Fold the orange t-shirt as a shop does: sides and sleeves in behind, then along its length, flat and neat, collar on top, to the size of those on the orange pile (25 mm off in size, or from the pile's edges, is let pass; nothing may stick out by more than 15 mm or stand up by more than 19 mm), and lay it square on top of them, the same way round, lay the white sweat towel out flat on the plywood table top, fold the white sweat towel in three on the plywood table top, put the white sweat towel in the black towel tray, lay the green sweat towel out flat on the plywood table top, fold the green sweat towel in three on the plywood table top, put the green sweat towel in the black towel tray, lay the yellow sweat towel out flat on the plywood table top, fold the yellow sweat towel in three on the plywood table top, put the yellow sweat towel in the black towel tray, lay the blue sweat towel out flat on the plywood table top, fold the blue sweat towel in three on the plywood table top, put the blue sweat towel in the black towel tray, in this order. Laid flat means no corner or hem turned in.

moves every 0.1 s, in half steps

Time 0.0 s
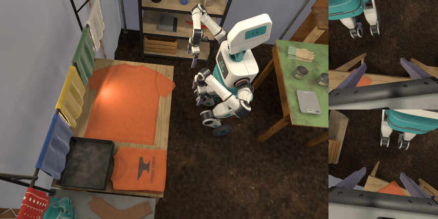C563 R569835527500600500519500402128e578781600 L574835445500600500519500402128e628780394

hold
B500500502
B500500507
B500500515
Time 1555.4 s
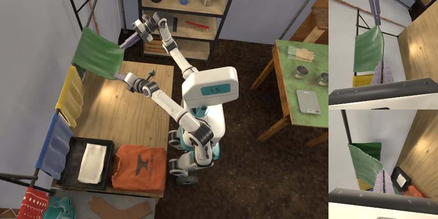C563 R451743465422548461553585498003e524781509 L449743417430545556553585498004e550711326

hold
hold
hold
hold
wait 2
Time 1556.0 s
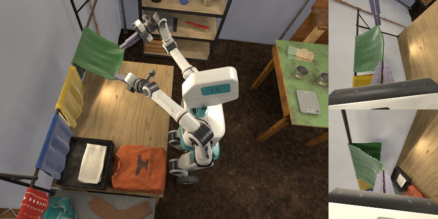C563 R451743465422548461553585498003e524781509 L449743417430545556552585498004e550711326

B496500499
B484500495
B469500491
B455501487
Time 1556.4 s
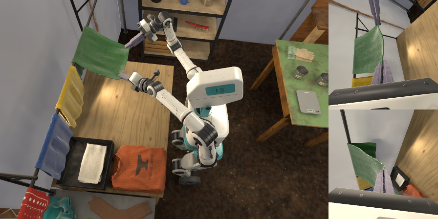C563 R461743468421548462553585497003e532781510 L458743420432545558553585497004e555711327

B447501484
B445501484
B450500485
B461500488
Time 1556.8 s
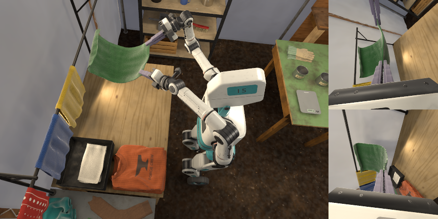C563 R489742473419548466552585495003e561781512 L484743425434544561552585494004e576711328

B476500493
hold
hold
hold
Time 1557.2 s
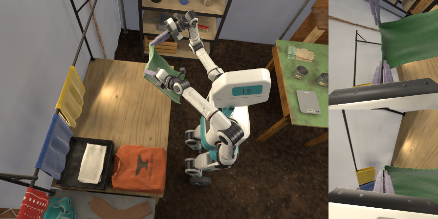C563 R493743474419548467553585495003e569781513 L487743426435545561552585494004e581711328

hold
hold
hold
hold
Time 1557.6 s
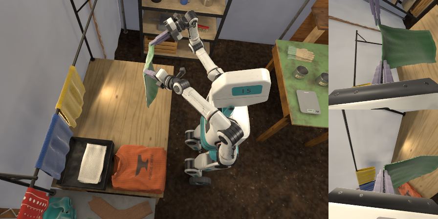C563 R493743474419548467553585495003e568781513 L488743426434545561552585494004e581711328

hold
hold
hold
hold
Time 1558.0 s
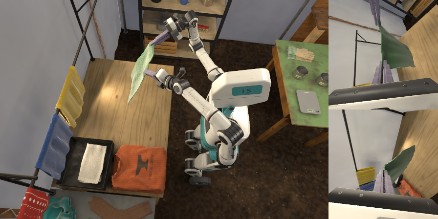C563 R493743474419548467553585495003e569781513 L488743426434544561552585494004e581711328

hold
hold
hold
hold
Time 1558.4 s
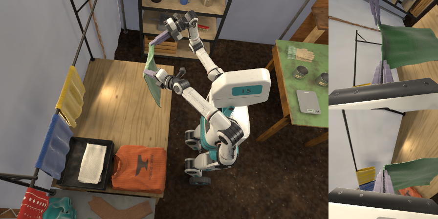C563 R493743474419548467553585495003e569781513 L488743426435545561552585494004e581711328

hold
hold
hold
hold
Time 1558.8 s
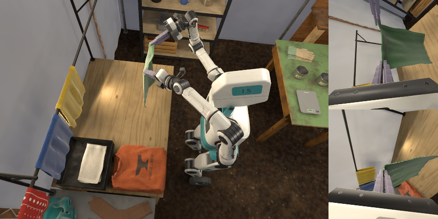C563 R493743474419548467553585495003e569781513 L488743426435545561552585494004e581711328

hold
hold
hold
hold
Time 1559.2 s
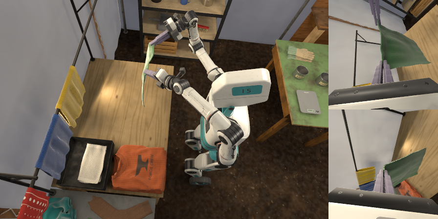C563 R493743474419548467553585495003e569781513 L488743426434545561552585494004e581711328

hold
hold
hold
hold
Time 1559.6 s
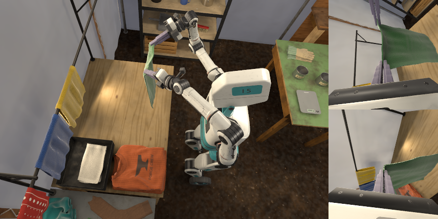C563 R493743474419548467553585495003e569781513 L488743426435545561552585494004e581711328

hold
hold
hold
hold
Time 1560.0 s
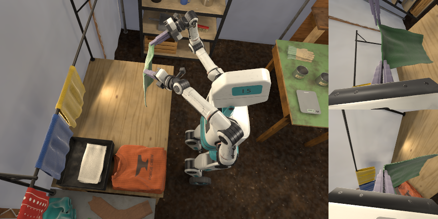C563 R493743474419548467553585495003e569781513 L488743426434545561552585494004e581711328

hold
hold
hold
hold
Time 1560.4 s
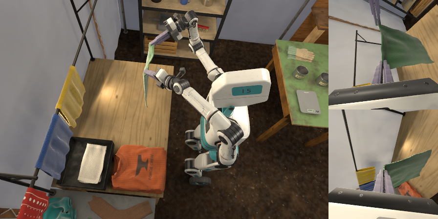C563 R493743474419548467553585495003e569781513 L488743426434545561552585494004e581711328

hold
hold
hold
hold
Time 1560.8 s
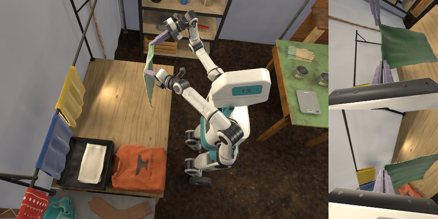C563 R493743474419548467553585495003e569781513 L488743426435545561552585494004e581711328

hold
hold
hold
hold
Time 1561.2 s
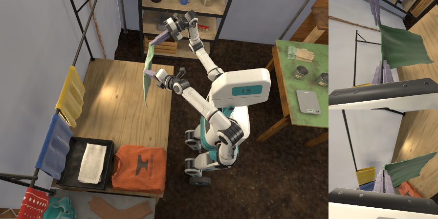C563 R493743474419548467553585495003e569781513 L488743426434545561552585494004e581711328

hold
hold
hold
hold
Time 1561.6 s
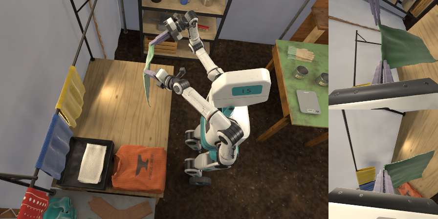C563 R493743474419548467553585495003e569781513 L488743426434545561552585494004e581711328

hold
hold
hold
hold
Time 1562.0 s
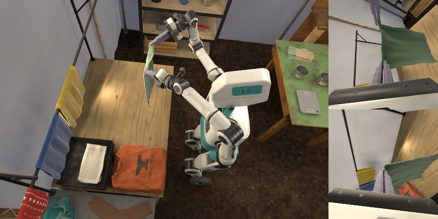C563 R493743474419548467553585495003e569781513 L488743426434545561552585494004e581711328

hold
hold
hold
hold
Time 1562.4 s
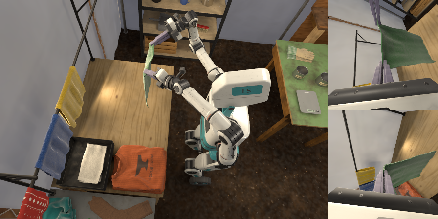C563 R493743474419548467553585495003e569781513 L488743426434545561552585494004e581711328

hold
hold
hold
hold
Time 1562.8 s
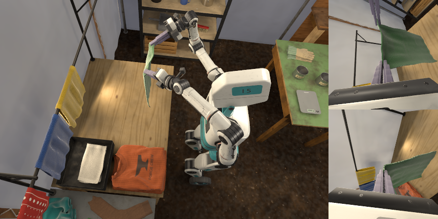C563 R493743474419548467553585495003e569781513 L488743426435545561552585494004e581711328

hold
hold
hold
hold
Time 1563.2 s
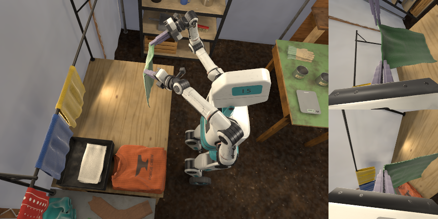C563 R493743474419548467553585495003e569781513 L488743426434545561552585494004e581711328

hold
hold
hold
hold
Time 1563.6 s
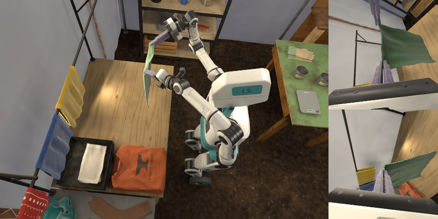C563 R493743474419548467553585495003e569781513 L488743426434545561552585494004e581711328

hold
hold
hold
hold
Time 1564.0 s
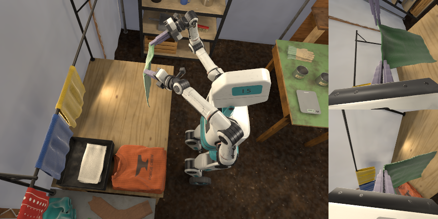C563 R493743474419548467553585495003e569781513 L488743426434545561552585494004e581711328

hold
hold
hold
hold
